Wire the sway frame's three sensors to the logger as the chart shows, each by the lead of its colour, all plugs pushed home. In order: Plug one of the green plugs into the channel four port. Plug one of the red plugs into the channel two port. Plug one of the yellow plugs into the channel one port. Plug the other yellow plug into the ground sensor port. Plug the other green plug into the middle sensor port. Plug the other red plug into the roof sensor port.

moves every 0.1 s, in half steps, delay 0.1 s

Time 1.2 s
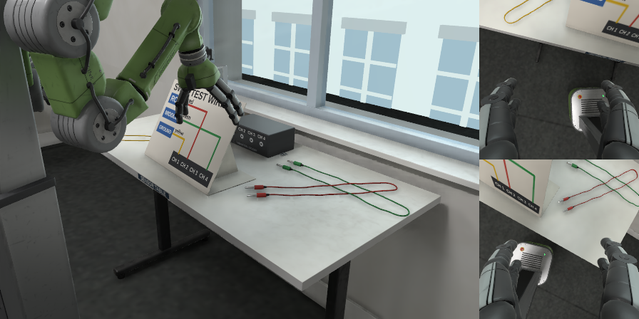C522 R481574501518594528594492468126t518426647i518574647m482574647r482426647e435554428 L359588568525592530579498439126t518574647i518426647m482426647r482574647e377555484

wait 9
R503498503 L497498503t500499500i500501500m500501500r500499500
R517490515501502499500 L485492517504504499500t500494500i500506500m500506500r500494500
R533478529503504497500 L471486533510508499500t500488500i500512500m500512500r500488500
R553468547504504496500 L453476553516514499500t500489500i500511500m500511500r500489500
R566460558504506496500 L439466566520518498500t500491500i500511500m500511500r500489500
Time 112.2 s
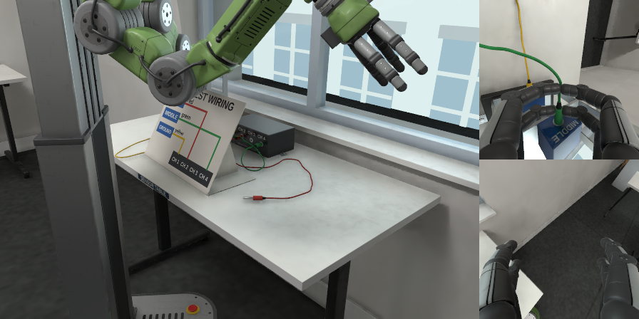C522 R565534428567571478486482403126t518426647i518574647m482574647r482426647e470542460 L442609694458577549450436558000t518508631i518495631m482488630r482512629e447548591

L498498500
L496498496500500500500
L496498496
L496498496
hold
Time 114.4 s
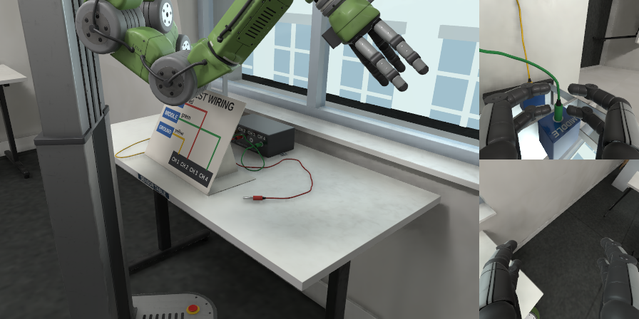C522 R566534429567571477486482403126t518426647i518574647m482574647r482426647e470542460 L443607693458577549450436558023t519519630i518480630m482480631r482519630e447548589

L518478474502496500500
L527480464502492500500
L540488450506486499500
L551498438508480499500
L560506425512476497500
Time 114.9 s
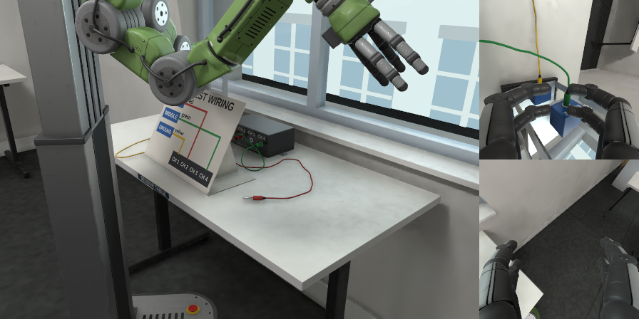C522 R566534429567571477486482403126t518426647i518574647m482574647r482426647e470542460 L451603683455575548445434551023t519519630i518480630m482481631r482519630e447548584

L565514418516472495500
L567520414517468493500
L565522414519468490500
L565522414519470488500
L563524414521470486500
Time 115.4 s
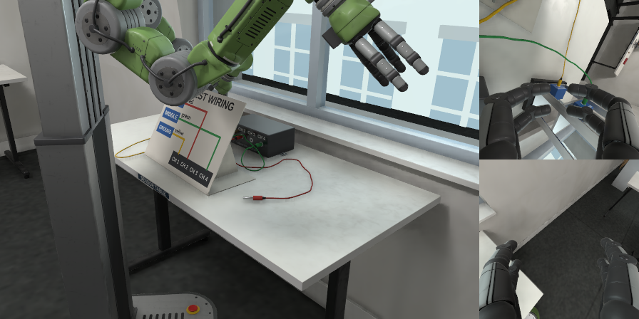C522 R566534429567571477486482403126t518426647i518574647m482574647r482426647e470542460 L470608658447570547429432520023t519519630i518480630m482481631r482519630e450549575

L563522414521468482500
L561522413522468480500
L561520413524470476500
L561518413524470474500
L561516411524470470500
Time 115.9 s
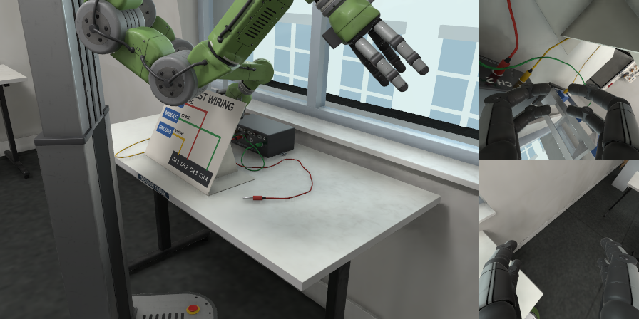C522 R566534429567571477486482403126t518426647i518574647m482574647r482426647e470542460 L487613634447570548416448484023t519519630i518480630m482481631r482519630e453549572

L561514409525470466500
L557512409523468462500
L554512407521468460500
L552512405519466458500
L550514403516466454500
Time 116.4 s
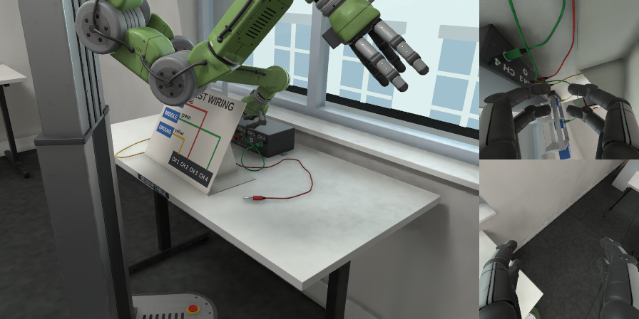C522 R566534428567571477486482403126t518426647i518574647m482574647r482426647e470542460 L503617609459576551414486451023t519519630i518480630m482481631r482519630e455547568

L548514402512466455500
L544516400508464455500e505500484
L540516400504464455500e503500486
L534520399498464456500e501498486
L530522399492462458500e499498488
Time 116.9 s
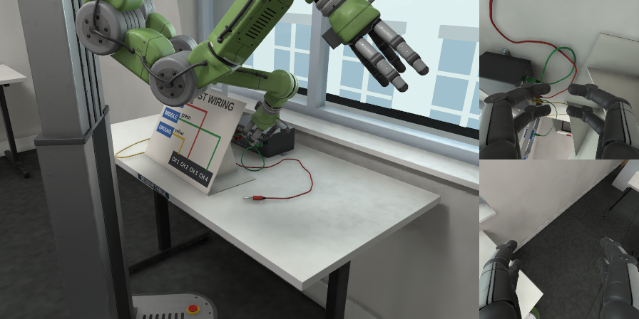C522 R566534428567571477486482403126t518426647i518574647m482574647r482426647e470542460 L515621581476585546436522426023t519519630i518480630m482481631r482519630e456546564

L525526397489462461500e499502488
L520530398483462465500e495502490
L514532399477464468500e491504493
Re502498500 L510534399471464470500e488508497
L504538401468466475500
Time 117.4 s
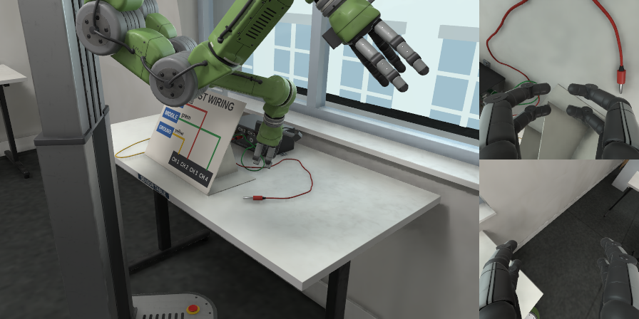C522 R566534428567571477486482403126t518426647i518574647m482574647r482426647e470542460 L520630553492596526473523406023t519519630i518480630m482481631r482519630e455548561

L501536414466470481500
L498532428469476487500
L497524446475482492500
L497518462482488496500
L498508480490494497500
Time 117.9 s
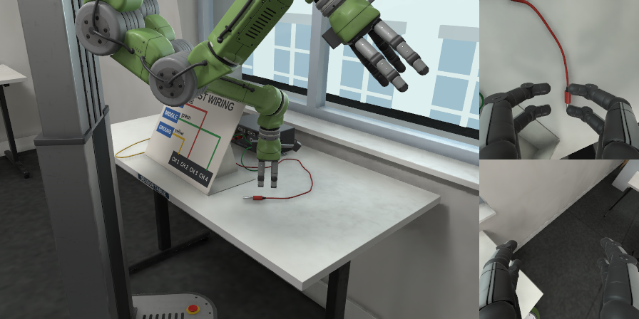C522 R566534428567571477486482403126t518426647i518574647m482574647r482426647e470542460 L520637535499600503494503400023t519519630i518480630m482481631r482519630e453549561

L498502494
L498500500498500498500
hold
hold
hold
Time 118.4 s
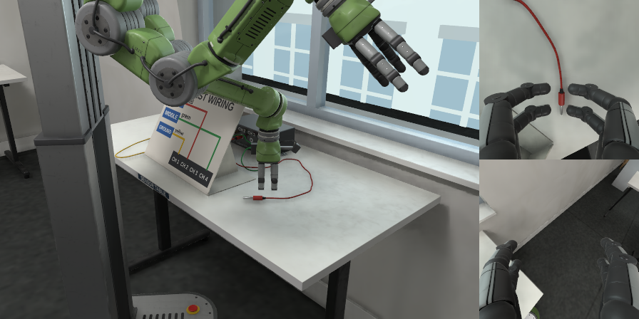C522 R566534428567571477486482403126t518426647i518574647m482574647r482426647e470542460 L520638534500600500495500400023t519519630i518480630m482481631r482519630e452550561

hold
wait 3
L500522496500496500500
L499544494500492500500
L498546496
L498536498
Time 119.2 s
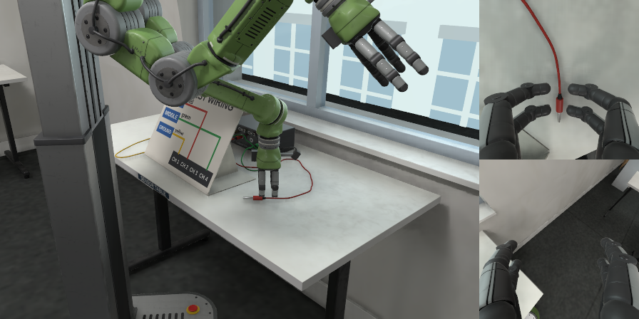C522 R566534428567571477486482403126t518426647i518574647m482574647r482426647e470542460 L520645532500600500499500400023t519519630i518480630m482481631r482519630e455551560

L498526500
L498516502
hold
hold
hold
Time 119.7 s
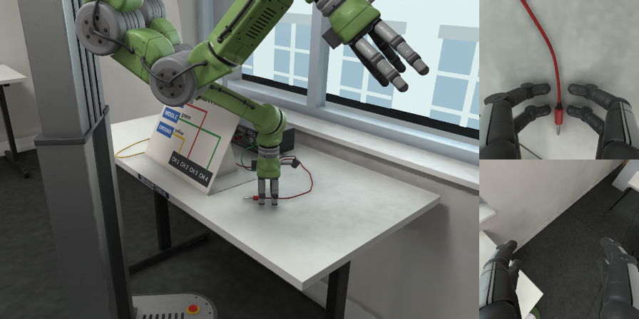C522 R566534428567571477486482403126t518426647i518574647m482574647r482426647e470542460 L520650533500600500499500400023t519519630i518480630m482481631r482519630e456552559

hold
Lt500496500i500505500m500505500r500495500
hold
Lt500496500i500505500m500505500r500495500
Lt500497500i500505500m500505500r500495500
Lt500497500i500505500m500505500r500495500
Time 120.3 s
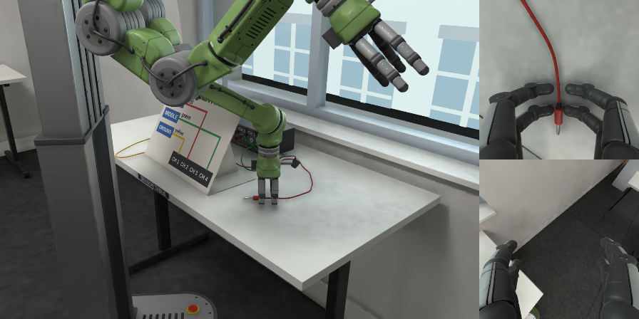C522 R566534428567571477486482403126t518426647i518574647m482574647r482426647e470542460 L520650532500600500499500400012t519514630i518486630m482486631r482514631e456552559

Lt500497500i500505500m500500499r500501500
L498500500t500496500i500505500m500500499r500501499
Lt500496500i500505500
Lt500496500i500505500
Lt500496500i500505500
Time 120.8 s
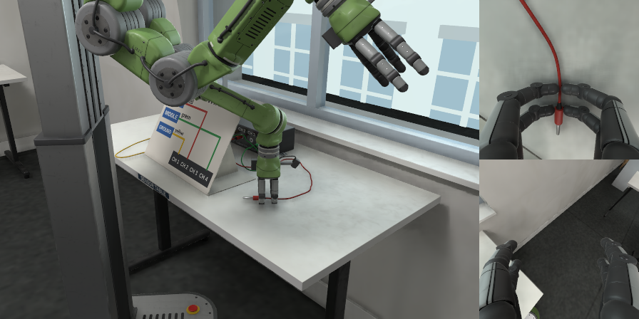C522 R566534428567571477486482403126t518426647i518574647m482574647r482426647e470542460 L520650532500600500499500400001t519510631i518492631m482486630r482515630e456552559

Li500506499
Lt500495499i500506499
Lt500495496i500508495m500507497r500493497
Lt500490492i500516489m500515492r500485492
Lt500486489i500522483m500520487r500480488
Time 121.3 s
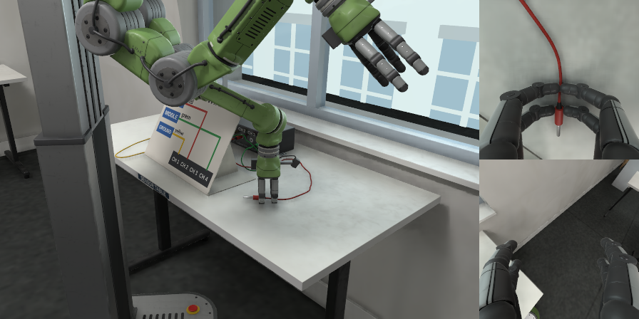C522 R566534428567571477486482403126t518426647i518574647m482574647r482426647e470542460 L520650532500600500499500400000t519508631i518494631m482488630r482513630e456552559

Li500521484
hold
hold
hold
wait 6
L498492502
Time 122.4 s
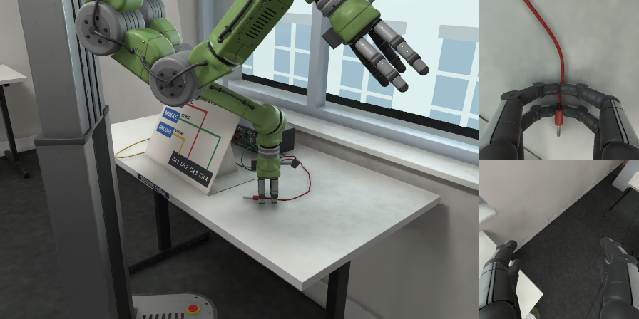C522 R566534428567571477486482403126t518426647i518574647m482574647r482426647e470542460 L520650532500600500499500400000t519507631i518495631m482489629r482512629e456552559

L498484502
L498478500
L498474502
L501466512502500502500
L502460528506502505500
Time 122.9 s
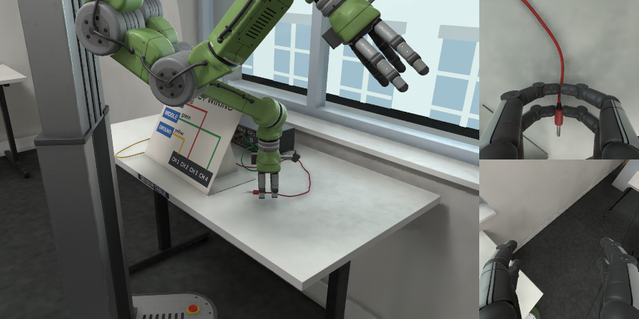C522 R566534428567571478486482403126t518426647i518574647m482574647r482426647e470542460 L520643534500600501499501400000t519507631i518495631m482489629r482512629e454551560

L506460548511506509500
L506466568515510513500
L503470586519514514500
L500470596520518518500
L492474601518522523500
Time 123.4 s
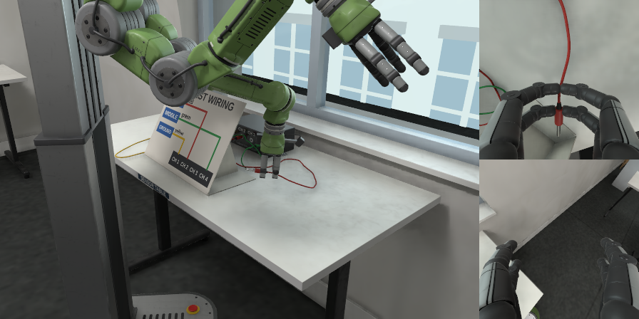C522 R566534428567571478486482403126t518426647i518574647m482574647r482426647e470542460 L521635550491599513490512401000t519507631i518495631m482489629r482512629e456548561

L489476603516524523500
L483478604514526525500
L476478600512528525500
L470478599508530527500
L464480599505530530500m500519489
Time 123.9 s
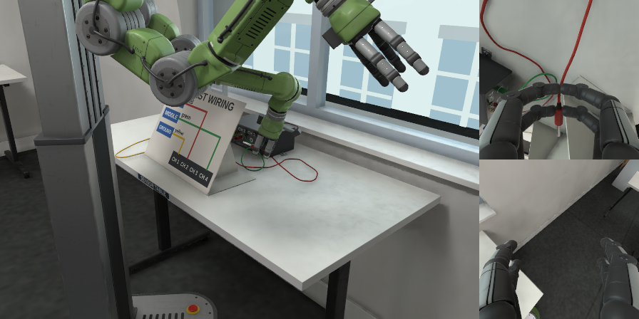C522 R566534428567571478486482403126t518426647i518574647m482574647r482426647e470542460 L517628578475592529463518409000t519507631i518495631m482489629r482512629e459546564

L460478598501532530500
L456478592497532530500
L449478591495532533500
L443478589491534535500
L439476585487534533500
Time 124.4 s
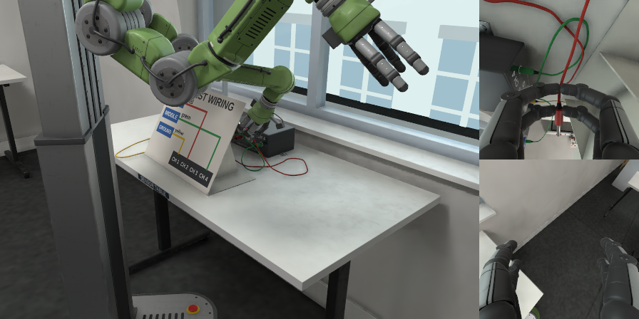C522 R566534428567571478486482403126t518426647i518574647m482574647r482426647e470542460 L505622604459584536435501424000t519507631i518495631m482489629r482512629e459546569

L437474582483534534500
L433474582481534534500
L430474580481534534500
L430474576477532532500
L430472574475532532500
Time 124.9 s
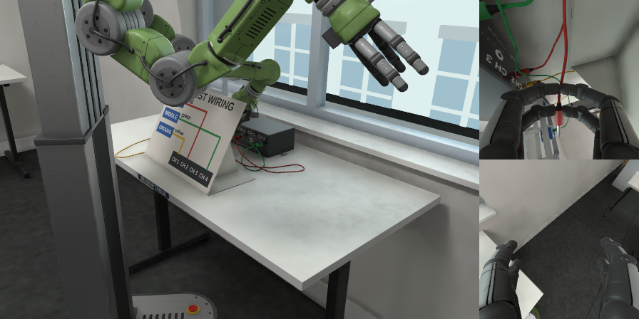C522 R566534429567571478486482403126t518426647i518574647m482574647r482426647e470542460 L486615629445575536419463454000t519507631i518495631m482489629r482512629e454547573

L428472574474532530500
L426472572472532530500
L426470570470532529500
L426468570470532527500
L426466570470532525500
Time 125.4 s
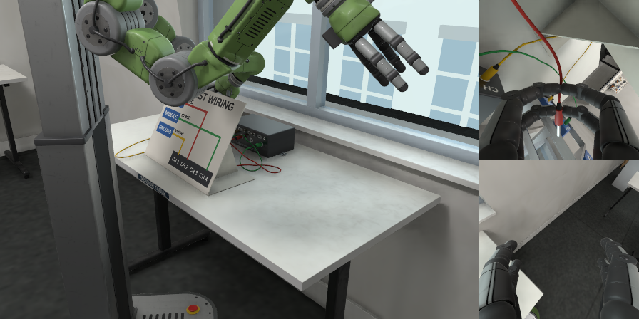C522 R566534429567571478486482403126t518426647i518574647m482574647r482426647e470542460 L466607649436569534425435491000t519507631i518495631m482489630r482512629e451547576

L427464568472530522500
L429462568472530520500
L429462566471532518500
L431458566473532514500
L431454566475532512500m500519488
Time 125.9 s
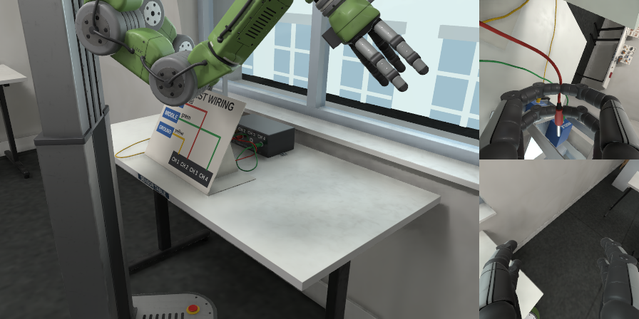C522 R566534429567571477486482403126t518426647i518574647m482574647r482426647e470542460 L448596667434567533440426530000t519507630i518495631m482489630r482512629e449547581

L433450568476534506500
L441446565482536500500
L453446558489534493500
L464448549497530486500
L479454534503522484500
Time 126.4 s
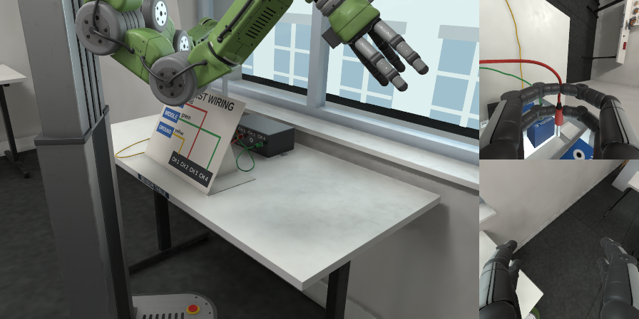C522 R566534429567571477486482403126t518426647i518574647m482574647r482426647e470542460 L435584683445573540452433556000t519507630i518495631m482489629r482512629e446544584

L490466521505516486500
L495482510503508490500
L498494502502502496500
hold
L498500500
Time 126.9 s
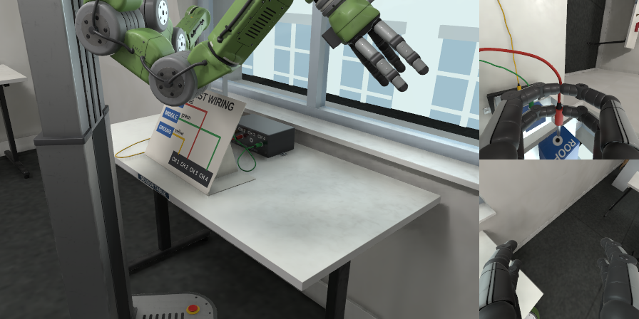C522 R566534429567571477486482403126t518426647i518574647m482574647r482426647e470542460 L434579688456577546451436559000t519507630i518495631m482489629r482512629e444543584

hold
hold
hold
hold
hold
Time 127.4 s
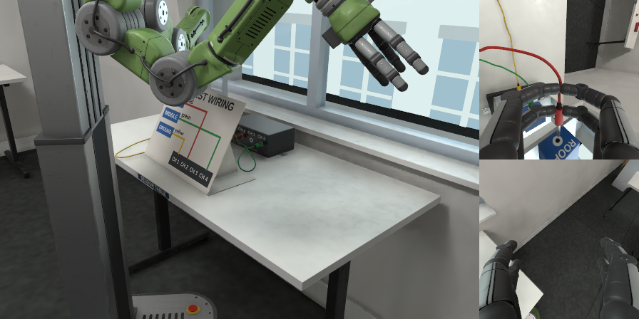C522 R566534429567571477486482403126t518426647i518574647m482574647r482426647e470542460 L433579688456577547451436559000t519507630i518495631m482489629r482512629e444543584

hold
L504500502
L510500505
L511500507
L509500507
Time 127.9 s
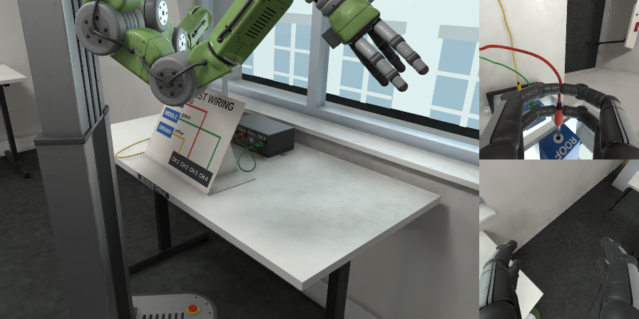C522 R566534429567571477486482403126t518426647i518574647m482574647r482426647e470542460 L435579689456577547451436559000t519507630i518495631m482489629r482512629e445543585

L509498509
L511496511
L511498509
L513498509
L515496511
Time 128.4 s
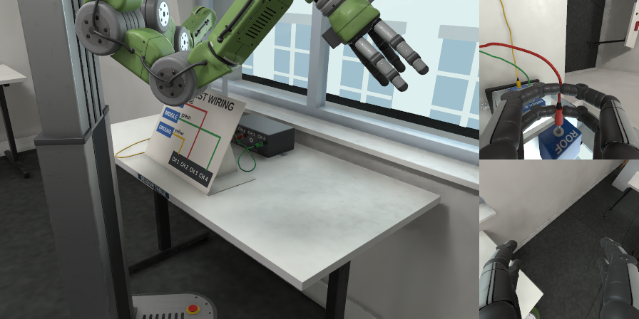C522 R566534429567571477486482403126t518426647i518574647m482574647r482426647e470542460 L438579691455577546451436559000t519507630i518495631m482489629r482512629e446542589

L515498513
L515498515
L519496516
L522498518
L520498518
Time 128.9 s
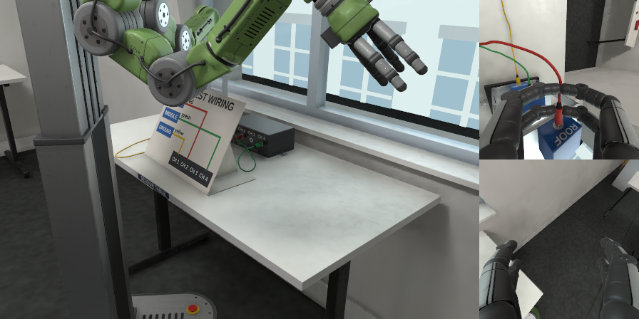C522 R565534428567571478486483403126t518426647i518574647m482574647r482426647e470542460 L441579694455577546451436559000t519507630i518495631m482489630r482512629e448541592

L515498513
hold
hold
hold
hold
L506498503
